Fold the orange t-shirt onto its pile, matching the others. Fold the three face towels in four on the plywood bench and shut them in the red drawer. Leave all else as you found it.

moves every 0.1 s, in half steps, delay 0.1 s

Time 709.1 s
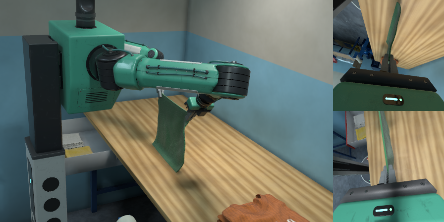C522 R536660629463580547588513546003e555581515 L507659685520578441588513547003e413611762

R534516516495500509500e514516533 L533516518496500507500e538506493
R536516517495500509500 L535516519497500510500
R536516517495500509500 L537516520497500510500
R536518517496500507500 L535516519495500509500
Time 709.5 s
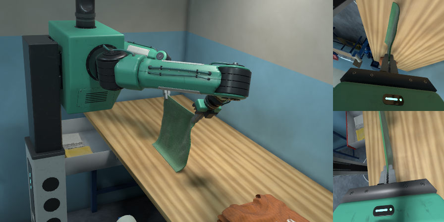C522 R544664633459579545587519546003e557584521 L514663689515578439587519546003e420612761

R536518517496500507500 L536518517496498507500
R533524518496500507500 L535526519496498507500
R536534517496500507500e511524542 L535534519497500505500
R536538517497500505500 L535538519497500505500
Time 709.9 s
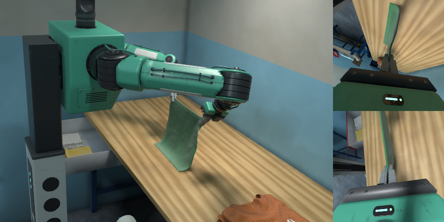C522 R552669637454578542585526545003e560589528 L522668694511576436585526546003e427616759

R536540517497500505500 L535538519497500505500
R535538519497500505500 L535538519497500505500
R535538519498500504500 L535538519499500506500
R533542515 L532542517
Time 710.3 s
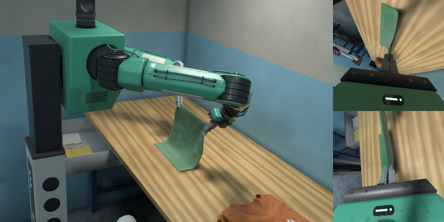C522 R560678642451577541584530545003e562595537 L531677698508575435584530544003e435620755

R529546513e503530540 L528546515501498498500
R527546513501500498500 L526548514502498496500e528516481
R527546513500500496500 L526546514502500496500
R526546514502500496500 L528544515502500496500
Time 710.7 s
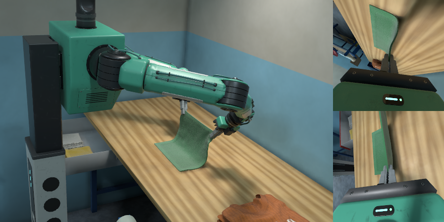C522 R567688645451577541584530545003e562601544 L537687701508576435584529545003e441624751

R525546513502500496500 L526546514
R517528507 L516526509
L504508502503500499500
hold
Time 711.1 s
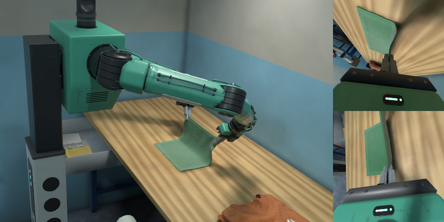C522 R572696648453578541585528545003e562608550 L542695704509576435585528545003e447628747

hold
hold
hold
hold
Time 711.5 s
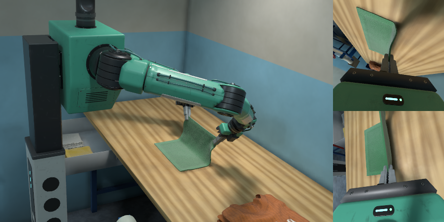C522 R571696648453578541585527545003e562608550 L542695704510576436585527545003e446628747

R501498498 L500498500
hold
hold
hold
R488498496505500487500 L488498496507500490500
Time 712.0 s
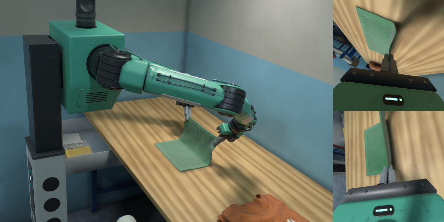C522 R572696648453578541585527545003e562608550 L542695704510576436585527545003e447628747

R480498491509500475500 L480498491516500479500
R473496487510500469500e501474464 L474498488519500474500
R471498487510498469500e501468469 L475498487518500471500
R471502487513498471500e500472470 L474504486517502473500
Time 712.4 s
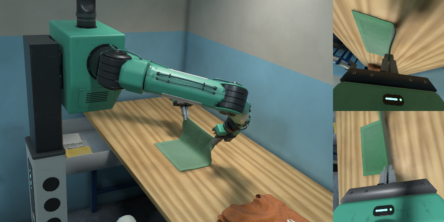C522 R569696646465582545588513546003e562604544 L539695703519580443587512547003e440627751

R470510484514500474500 L470510484514500474500
R468512483513500475500 L468510483513500475500
R467510482513500475500e499482486 L466510484513500475500
R468508483512500477500e499484493 L469510486512500477500
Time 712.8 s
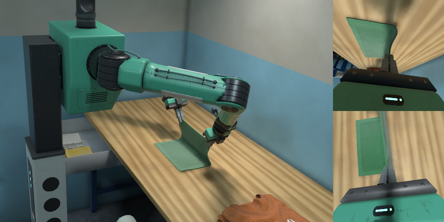C522 R562698643481583553588490547003e562598538 L533697699535581453588490547003e429627754

R472508485510500478500e499490493 L474508486509500480500
R471510487510500481500e495514479 L475510487508500481500
R468514487510498482500e485556453 L474516486510500482500
R466520484510498482500e474580438 L470518484510500482500
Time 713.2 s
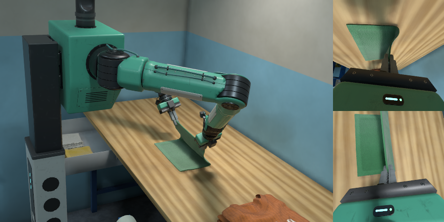C522 R556700640494580560585473545003e561597534 L528699697547578459585473545003e421627756

R468522480510500482500 L468520483510500482500
R469520481510500482500 L468522483510500482500
R468522483510500482500 L470522484510500482500
R471522487510500482500 L471522487509500484500
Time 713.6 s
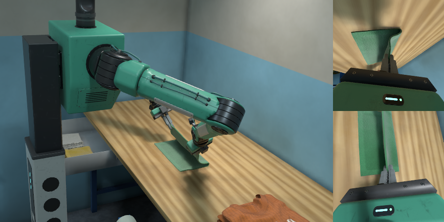C522 R549704636502576565581461544003e555613521 L521704693556574464581460543003e414631755

R475520487508500486500 L477520488507500488500
R479520489506500489500 L481520490506500489500
R481520490505500491500 L482520490505500491500
R479520489505500491500 L481522490505500491500
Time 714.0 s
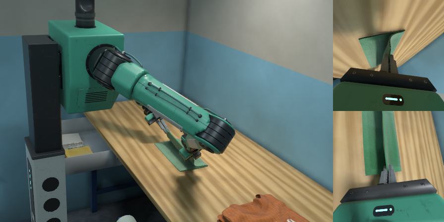C522 R544709634510572568577451541003e547625514 L516709690563571467577450540003e407637753

R479520489506500489500 L481522490505500491500
R481518490505500491500 L482518490505500491500
hold
R496502498
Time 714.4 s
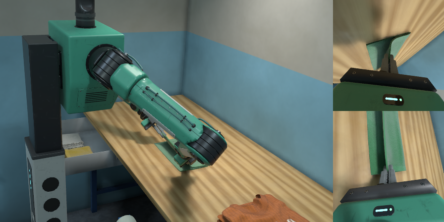C522 R540714632514569571574445539003e541633510 L513713689567568469574445538003e401643749

hold
hold
hold
hold
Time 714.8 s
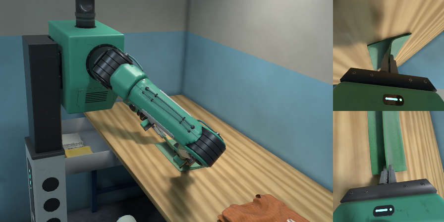C522 R540714631514569571574445539003e541634510 L513714688567568470574444538003e401643749

R496496500 L496498498
hold
hold
hold
R492508493502500496500 L492508498502500496500
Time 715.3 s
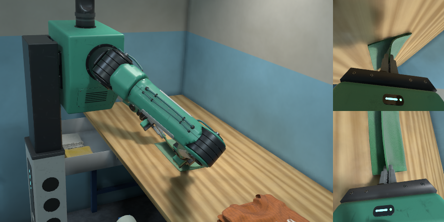C522 R540714632514569571573445539003e541634510 L512714688567568470574444538003e400643749

R485516490503500495500 L485516494
R483518489503500495500 L481522492503500495500e476526480
R484516491502500496500 L485520494503500495500e474530477
R489510494502500496500 L490512497e482522483
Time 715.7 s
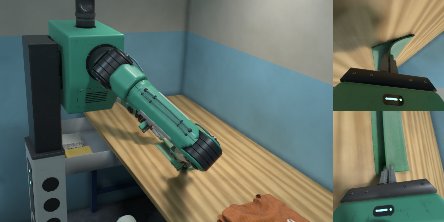C522 R537717630516568572572442539003e538637508 L510717687569566470572442538003e397646747

Le494508494
L498500499
hold
hold
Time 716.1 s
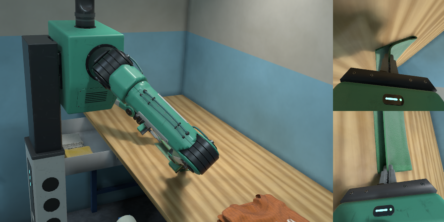C522 R536719629517567572571441538003e536639507 L509719687569566471572441537003e395649745

R498498499
R498498499500500500510 L498498499500500500510
R498500499500500500508 L498498499500500500508
hold
R498498499 L498498499
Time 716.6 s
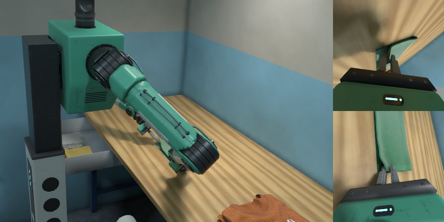C522 R536719629517568572572442538013e536639507 L509719687569566470572442537011e395649745

R498498499500500500511 L498498499501500498511
hold
hold
hold
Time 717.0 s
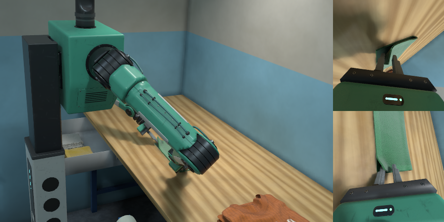C522 R536719629517568572572442538021e536639507 L509719687569566471572441537022e394649745

R502496492 L494496506
R508494477 L485494519
R510492465 L476492528
R509492462 L475492530
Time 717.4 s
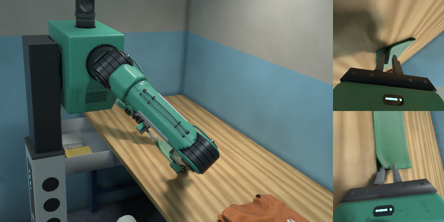C522 R538718626517568572572442538022e536637505 L507718690569566471572441537022e393648746

R509492462501500498503 L475492530500500500503
R511492463 L475492530
R512486465498500504504 L474486531498500504504
R513474471493500512500 L474474531494500511500e504438534
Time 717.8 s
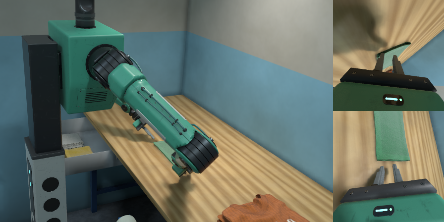C522 R540717618517567572571441538028e534633499 L502716696569566471572441537026e389641749

R513464475490500518504 L476464532492500514500e512424541
R515460476490500519500 L476462532492500514500
R514462474489500521504 L474462531491500516504
R512460474490500522500e543404521 L474460531491500516500
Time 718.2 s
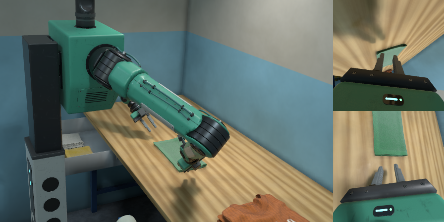C522 R544709613508574567578453542036e540619498 L497709704563571467577451541030e389627756

R509468480494500515500e533424523 L481468522493500512500
R506484489496500507500e519458515 L490486510
hold
hold
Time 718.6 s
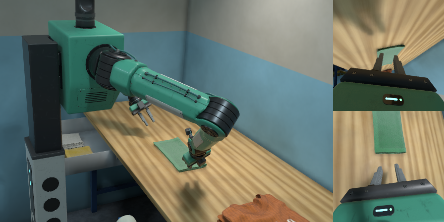C522 R545704610501577564582463543036e546604501 L494704708558574465580458542030e388617760

L499498497
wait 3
R500500500
hold
hold
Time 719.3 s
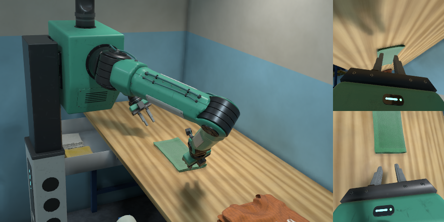C522 R546705610501577564582463544036e547604501 L494704708558574465580458542030e388617760

hold
R497496505492510507500 L493494508506508501500
R498496512483522514500 L488492518514514503503
R499496515482526517500 L486488526518516505500
R497498514481526519503 L486490526518516505500
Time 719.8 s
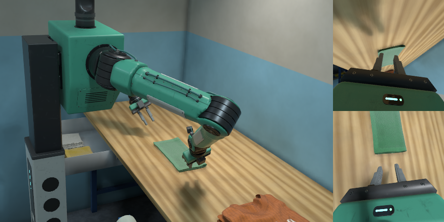C522 R546704611502580559587469539036e548604504 L493704710555576465583457536033e388615760

R500496513479526518500 L487488525518516505500
R498498512479526518500 L488490523518516505504
R498498512482524517500 L488490523518516505500
R500498513482524517500 L487488525518516505500e507482504
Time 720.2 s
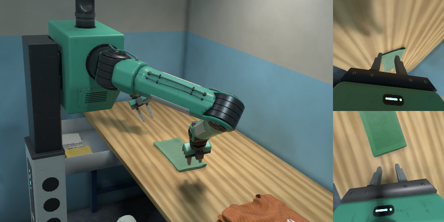C522 R546704614500589546596487524039e552603511 L490702716548582470588456520037e387612761

R500496513482526517500 L487488525517516507500
R500496513482526517500 L487490525517514507503
R498498512479524518500 L485490524518514505500
R498498512479524518503 L485488524518516505500
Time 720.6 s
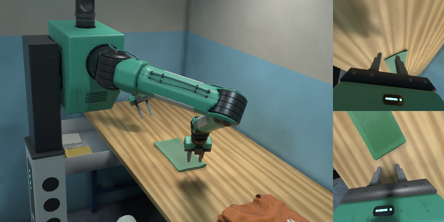C522 R546704617495594534600502507039e556603519 L488700721541588475591459505040e387608762

R499496515482526517500e515496547 L487490525516516504500
R500498513482526517500e515492544 L488490523518516505503
R501498512482524517500 L488490523518516505500
R501496512482524517500 L487488525518516505500
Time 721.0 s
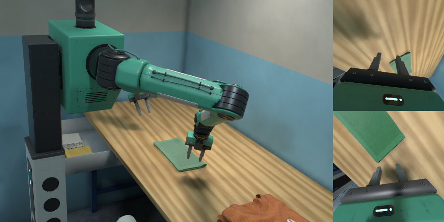C522 R546704621487597521598516486042e559602529 L485698727535592482592463489043e386606762

R498496512481526519500 L487490525518516505500
R498500512482526517500 L487488525516516504503
R498508512486528509500 L487490525511524506500
R497514514492532498500 L486492526508530507500
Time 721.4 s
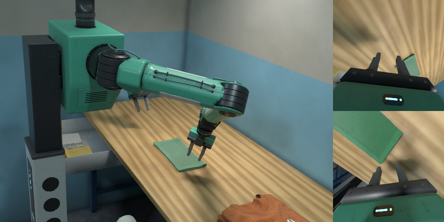C522 R546703624477597511590525466042e561603537 L482696732530595490591468473046e385604762

R498520512495532493500 L485492528506534506500
R496520512495532493500 L484492530506534506503
R496520512495532493500e502510526 L484492530506536506500
R497520514497534494500e502508526 L484492530505536507500
